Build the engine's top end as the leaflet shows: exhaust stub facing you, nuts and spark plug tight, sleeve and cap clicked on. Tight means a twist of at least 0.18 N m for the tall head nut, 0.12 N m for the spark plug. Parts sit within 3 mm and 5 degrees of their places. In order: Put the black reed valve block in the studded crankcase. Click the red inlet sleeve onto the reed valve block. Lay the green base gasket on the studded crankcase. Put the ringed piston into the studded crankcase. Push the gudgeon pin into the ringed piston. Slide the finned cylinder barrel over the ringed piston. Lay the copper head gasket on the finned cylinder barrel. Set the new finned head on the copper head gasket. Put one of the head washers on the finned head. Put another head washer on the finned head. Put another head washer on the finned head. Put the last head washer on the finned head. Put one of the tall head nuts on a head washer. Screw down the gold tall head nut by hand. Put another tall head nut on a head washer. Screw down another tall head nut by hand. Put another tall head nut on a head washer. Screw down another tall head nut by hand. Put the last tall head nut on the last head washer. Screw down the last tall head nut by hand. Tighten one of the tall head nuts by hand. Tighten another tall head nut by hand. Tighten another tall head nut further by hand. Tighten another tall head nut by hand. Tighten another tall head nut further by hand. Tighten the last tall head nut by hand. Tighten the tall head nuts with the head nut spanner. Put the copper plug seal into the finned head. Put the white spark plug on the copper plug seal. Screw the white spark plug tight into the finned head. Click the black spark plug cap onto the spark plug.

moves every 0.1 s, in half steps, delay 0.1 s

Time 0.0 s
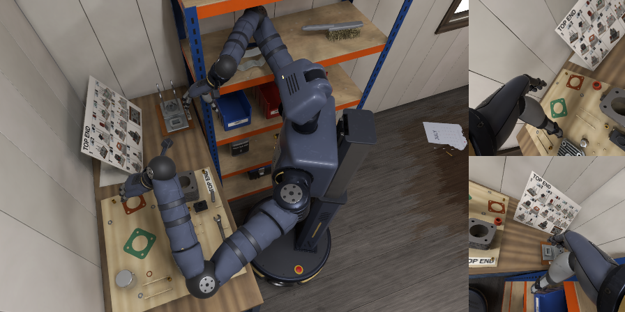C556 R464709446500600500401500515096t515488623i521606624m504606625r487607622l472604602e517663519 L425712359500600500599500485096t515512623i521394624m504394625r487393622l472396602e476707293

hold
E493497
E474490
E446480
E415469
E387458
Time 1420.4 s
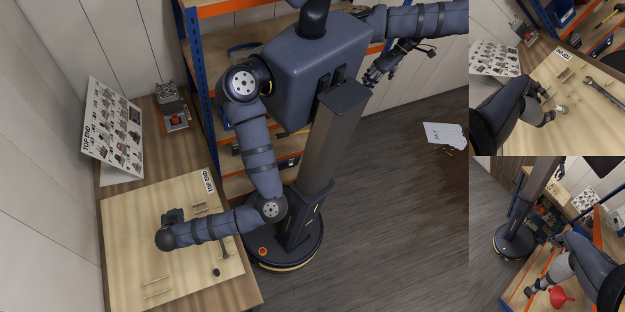C556 R648723490500600500412500453096t515488623i521606624m504606625r487607622l472604602e670623447 L447757347500600500517500402017t515476624i515431625m507457574r490460566l479461559e521689337

L501522498
L500522500500502500500
L500522500
L500522500
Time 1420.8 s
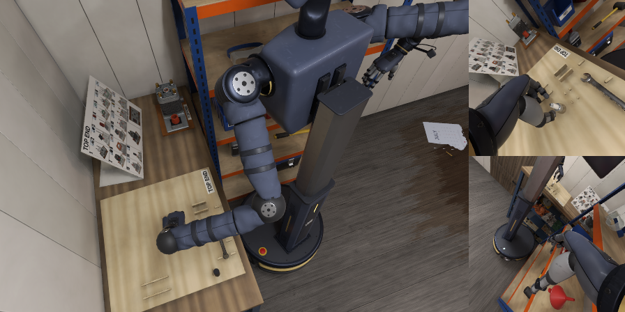C556 R648723490500600500412500453096t515488623i521606624m504606625r487607622l472604602e670623447 L447762346500600500517500401017t515476624i515431625m507457574r490460566l479461559e520691338

L500522500
L500520500
L500520500
L500516500
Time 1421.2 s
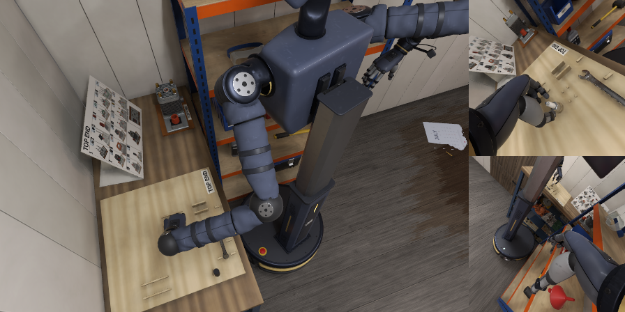C556 R648723490500600500412500453096t515488623i521606624m504606625r487607622l472604602e670623447 L447767346500600500516500401017t515476624i515431625m507457574r490460566l479461559e519693339

hold
hold
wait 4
Lt500495500i500504500
hold
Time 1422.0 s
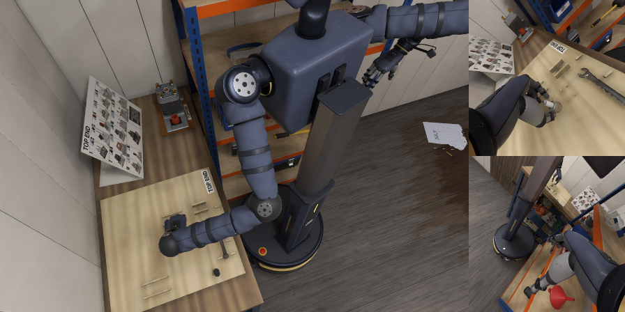C556 R648723490500600500412500453096t515488623i521606624m504606625r487607622l472604602e670623447 L447769346500600500516500401017t515476624i515431625m507457574r490460566l479461559e518694339

Li500505500
Lt500497500i500505500
Lt500497500i500505500
Lt500497500i500505500
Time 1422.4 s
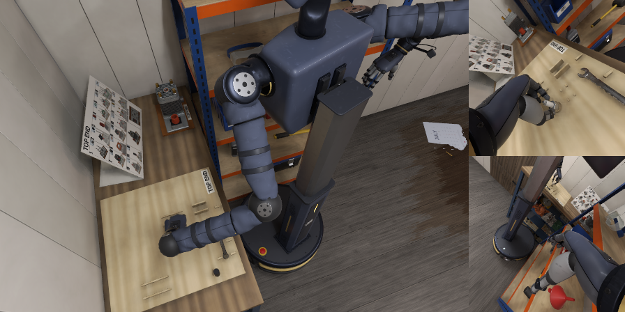C556 R648723490500600500412500453096t515488623i521606624m504606625r487607622l472604602e670623447 L447769346500600500516500401010t515471624i515436625m507457574r490460566l479461559e518694339

Lt500497500i500505500
Lt500497500i501505500
Lt500497500i501505500
Lt500501500i500501500
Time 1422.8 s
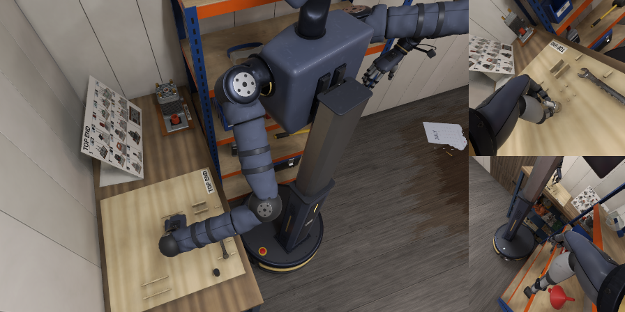C556 R648723490500600500412500453096t515488623i521606624m504606625r487607622l472604602e670623447 L447769346500600500516500401003t515468624i516442626m507457574r490460566l479461559e518694339

Lt501495499i501506498m500500499r500500499
Lt501489497i502511496m500500497r500500497l500500498
Lt501485495i502513494
Li502513495m500500497r500500497l501500497
